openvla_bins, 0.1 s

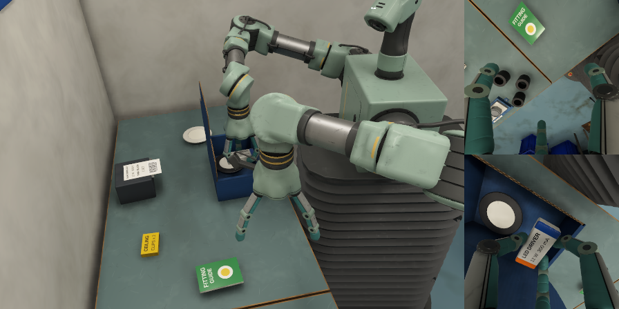R 28 8 1127, 7 80 60, 18 58 -79, 40, tips 0 -34 147, 20 15 145, -20 15 145. L 89 129 755, 7 80 60, 4 -60 80, 142, tips 0 82 147, 71 -41 147, -71 -41 147. Base. Camera 796, -7 -80 -60

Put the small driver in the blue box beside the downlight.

129 139 136 128 128 128 45 128 128 128 128 128 128 128 128 128 128 128 128 128 128 128 255 128 128 128 128 128 128 128 128 128 128 128 128
